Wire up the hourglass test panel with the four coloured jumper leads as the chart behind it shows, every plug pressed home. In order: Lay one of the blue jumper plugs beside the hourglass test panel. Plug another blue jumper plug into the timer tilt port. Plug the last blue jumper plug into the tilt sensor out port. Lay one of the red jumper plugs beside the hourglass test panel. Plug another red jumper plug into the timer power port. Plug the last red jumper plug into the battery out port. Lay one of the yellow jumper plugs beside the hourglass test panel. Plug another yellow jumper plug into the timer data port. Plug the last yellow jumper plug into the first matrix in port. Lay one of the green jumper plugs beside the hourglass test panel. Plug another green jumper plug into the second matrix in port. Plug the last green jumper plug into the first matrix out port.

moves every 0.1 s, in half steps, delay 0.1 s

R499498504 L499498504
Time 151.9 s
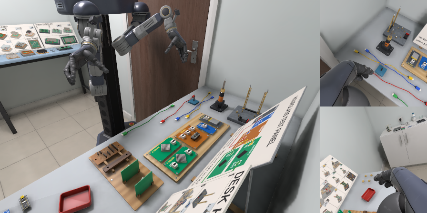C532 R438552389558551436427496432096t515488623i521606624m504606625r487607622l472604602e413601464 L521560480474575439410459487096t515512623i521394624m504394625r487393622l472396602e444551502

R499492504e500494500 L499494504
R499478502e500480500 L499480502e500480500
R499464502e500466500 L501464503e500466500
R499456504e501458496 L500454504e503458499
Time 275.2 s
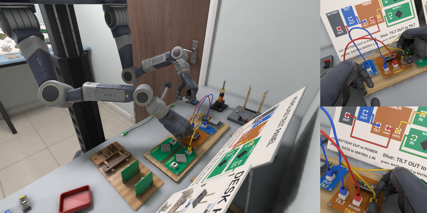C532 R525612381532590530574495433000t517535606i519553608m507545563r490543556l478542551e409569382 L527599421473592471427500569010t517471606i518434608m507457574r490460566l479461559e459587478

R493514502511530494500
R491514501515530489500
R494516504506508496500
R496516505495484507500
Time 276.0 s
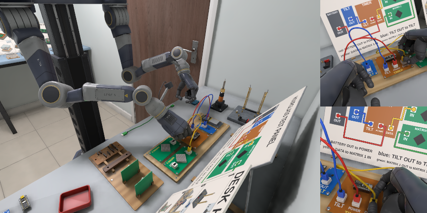C532 R525612381538588530567496426000t517535606i519553607m507545563r490543556l478542551e408570383 L527599421473592471427500569010t517471606i518434608m507457574r490460566l479461559e459587478

R496516505
R496520505
R494524504
R493526506
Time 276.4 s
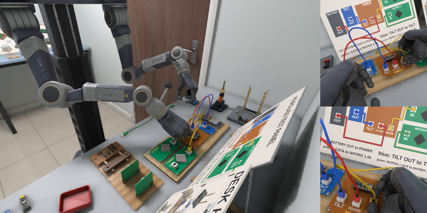C532 R525612381538588530567496426000t517534606i520553607m507545563r490543556l478542551e408570383 L527599421473592471427500569010t517471606i518434608m507457574r490460566l479461559e459587478

hold
hold
R496512505499502502500
R496506505
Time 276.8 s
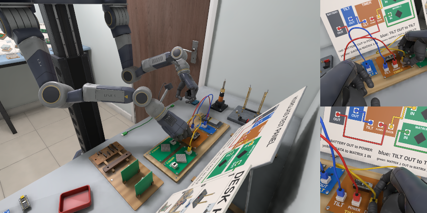C532 R525613381538588530567496426000t517535606i520553607m507545563r490543556l478542551e408570383 L527599421473592471427500569010t517471606i518434608m507457574r490460566l479461559e459587478

R496500505501504503500
R499496504
R499496504500502500500
hold
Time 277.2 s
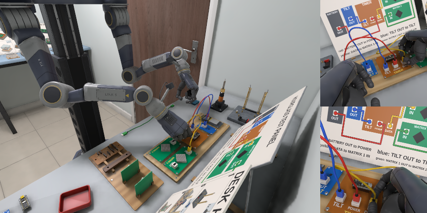C532 R525613380537588529566497425000t517535607i519553608m507545563r490543556l478542551e409570383 L528599421473592471427500568010t517471606i518434608m507457574r490460566l479461559e459587478

Rt503519489i504482485
hold
Rt502515492i503485489 Lt500502500i499499499
Rt501505498i501494497
Rt500499500i500501500
Rt500497500i500502500
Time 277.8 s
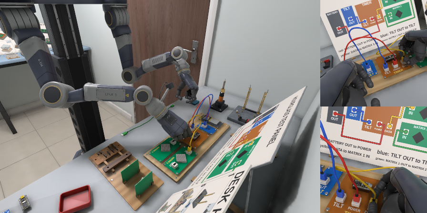C532 R525613381538588529565497424000t517535607i519553608m507545563r490543556l478542551e409571383 L527599421473592471427500569012t517472606i517434608m507457574r490460566l479461559e459587478

Rt500496501i500503499
Rt500495500i500504499
Rt500495500i499511500m500499505r500498504l501498502
Rt501498499i499509500m500498507r500499503l500499503
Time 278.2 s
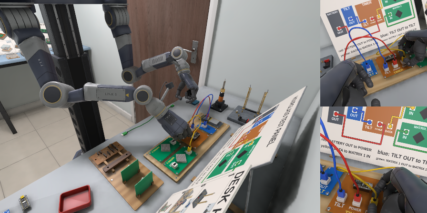C532 R525613381538588529565497424005t517531607i519557607m507545563r490543556l478542551e409571384 L527599421473592471427500568013t517473606i517433607m507457574r490460566l479461559e459587478

Ri499506500m500498508r500498507l501498506
Rm500500506r500500504l500499505
R496496499m500501504r500500504l500500503 L496498505503500497500
R493488497r500500502l500500502 L488504525516500485500
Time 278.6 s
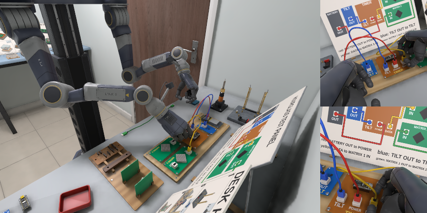C532 R525613381538588529565497424010t518529606i518565608m507543571r490541562l479539557e409571384 L527599421473592471427500568013t517473606i517433607m507457574r490460566l479461559e459587478

R488478493m500500502r500500502l500500502 L477510549530498473500
R478462485 L469514565534498468500
R468450482500498500500r500500502 L467520575536498469500
R450450496499488502500r500499501 L467528575536498469500
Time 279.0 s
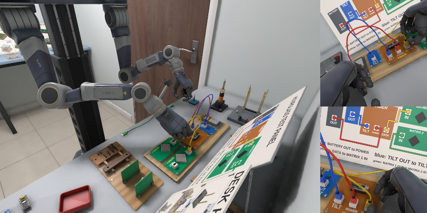C532 R522608379538588529565497424010t518529606i518565608m507543574r490541565l478539559e406571382 L524601431490599489426500568013t517473606i517433607m507457574r490460566l479461559e451590485

R433458517496476505500r500499501 L469536570536498467500
R425466534495470507500e448514485 L476540553536498467500
R423474544498470506500e450514490 L483538532533498470500
R425480546498470506500 L491524514520498482500
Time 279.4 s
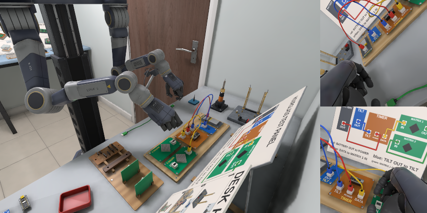C532 R509599381531590531576497435010t518529606i518565608m507543574r490540566l478539559e396574379 L519609447515598516425500566013t517473606i517433607m507457574r490460566l479461559e437591500

R426482547497470507500
R437484542497470507500 L498502499503500499500
R453488533498470506500
R473494520499480504500
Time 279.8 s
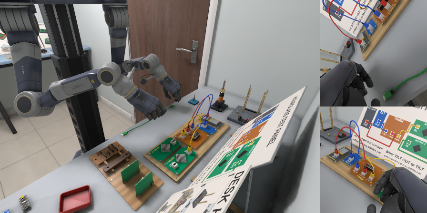C532 R493594391520592535588499453010t518529606i518565608m507543574r490540566l478539559e386578380 L518612449523594526425500566013t517473606i517433607m507457574r490460566l479461559e435590504

hold
hold
L499498502
hold
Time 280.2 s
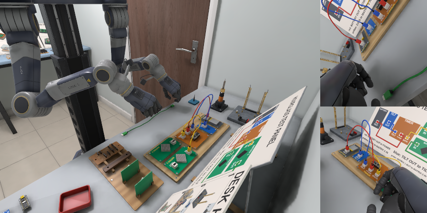C532 R490594393516592536592500461010t518529606i518565608m507543574r490540566l478539559e385578379 L518612449523594526425500566013t517473606i517433607m507457574r490460566l479461559e435590504

hold
L497512501500502500500t500499500i500501500
L496524500500506500500t500494498i501506498m500500498r500500498l500500499
L496528500500506500500t500499500i500501500m499500500r500499500l501500500
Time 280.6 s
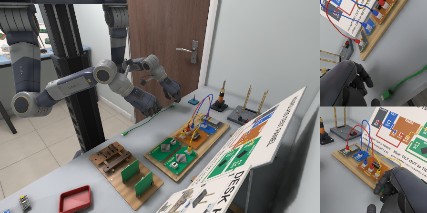C532 R490594393515592536592500461010t518529606i518565608m507543574r490540566l478539559e385578379 L518614449523594526426500567012t517472606i517434607m507457574r490460566l479461559e435590504

L496528500498506499500t500494498i501506498m500500498r500500498l500500499
L497522501498506499500t500500501i500500501m500500501r500500501l500500501
L497516501500506500500t500499500i500503500m500499500r500501500l500499500
L497516501t500502502i500498502m500500501r500500501l500500501
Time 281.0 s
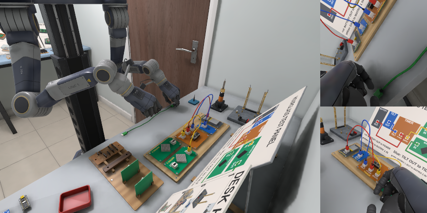C532 R490594393515592536592500461010t518529606i518565608m507543574r490540566l478539559e385578379 L518620449524594524429500570006t517468605i518438607m506457573r490460565l479461559e433589507

L497516501
L497510501t500501501m500500501
hold
Li499499500
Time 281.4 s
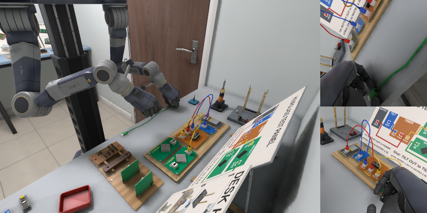C532 R490594393515592536592500461010t518529606i518565608m507543574r490540566l478539559e385578379 L517622449524594524429500571008t517469606i518437608m506457574r490460566l478461560e432589508

hold
Lt500496500i500504500
Lt500495500
hold
Li500504501
Lt501499499i501503499
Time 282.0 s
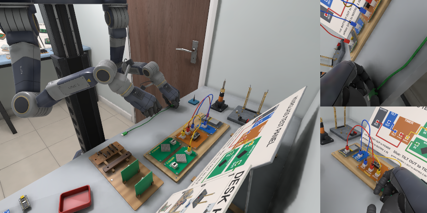C532 R490594393515592536592500461010t518529606i518565608m507543574r490540566l478539559e385578379 L517622449524594524430500571003t517466607i518440607m506457574r490460566l478461560e432589508

L499502502t501492495i502510495m500500497r500500498l501499498
Lt502485490i503515490r500500497
Lt502483489i503516489m500500497l501500497
Lt502482489i503518489m500500497r500500497l501500497
Lm500500497r500500497
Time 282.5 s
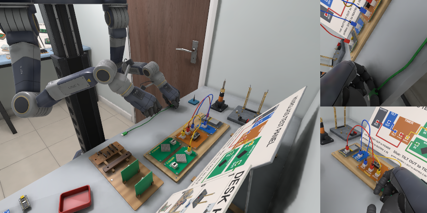C532 R490594393515592536592500461010t518529606i518565608m507543574r490540566l478539559e385578379 L518622449524594524429501571001t518465606i520441607m506456571r490460563l479460558e432589508

Lm500500497l500500498
Lm500500497r500500497l500500498
hold
Rt499497500i499503500 L499500502m500500497r500499497l500499498
L499490502
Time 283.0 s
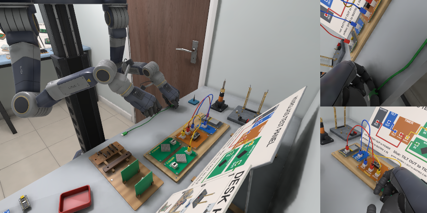C532 R490594393515592536592500461010t518529606i518565608m507543574r490540566l478539559e385578379 L517622449524594524430501571001t518465606i519441607m506456567r490460559l479460554e432589508

L497476501501502498500m500500497l500499498
L496454499503506493500t502485491i502514491r499499498l500499498
L493434495508512486500t501490494i501510494m500499497
L487408489509514482500t501492496i501508496
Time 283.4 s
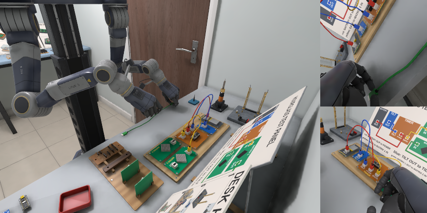C532 R490594393515592536592500461015t517526606i517568608m507543574r490540566l478539559e385578379 L517617449527593524431501572001t518465606i519441608m506456564r490459557l479459552e432589507

L481386482509514482500m500499499r500499499l500499499
L472382472510514485500t501491495i502509495r500498499
L466386466510512485500t501489494i501511494
L458390458510514485500t502487493i502513492
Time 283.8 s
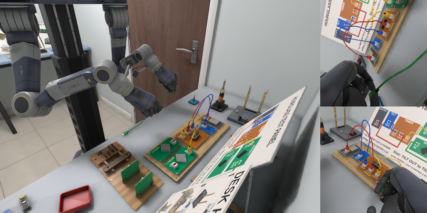C532 R490594393515592536592500461015t517526606i517568608m507543574r490540566l478539559e385578379 L514594445542587527440504580002t518465606i519441608m506455562r490458556l478458551e437590503

L450394451510514485500t502485491i503515491
L446400445509514482500t502483490i503516490
L443404442509514482500t502481488i504518488e534482395
L440406439510514485500e524472387
